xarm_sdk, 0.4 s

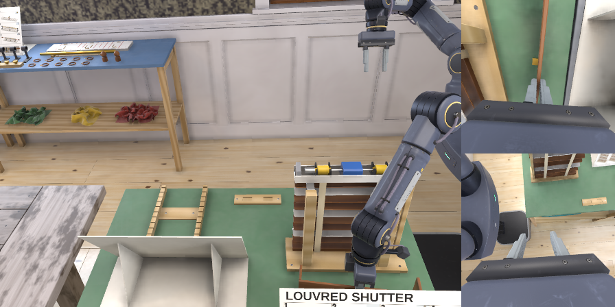R 391 -157 404, 0 47 -88, 100 0 0, 50. L 520 483 74, 0 0 -100, 12 99 0, 6. Base. Camera 751 1161 1019, 10 -80 -59, -100 -7 -7
right.set_servo_cartesian([390.7, -156.6, 403.8, 179.8, -27.9, 90.2])
right.set_gripper_position(383)
left.set_servo_cartesian([520.4, 483.0, 74.4, 179.8, 0.1, 173.3])
left.set_gripper_position(47)
base.move(0.0, 0.0, 0.0)

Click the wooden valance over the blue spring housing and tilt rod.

right.set_servo_cartesian([390.2, -157.1, 403.9, 179.7, -27.9, 90.2])
left.set_servo_cartesian([521.2, 510.0, 164.4, 179.8, 0.0, 168.6])
left.set_gripper_position(0)
base.move(0.0, 0.1, 0.0)
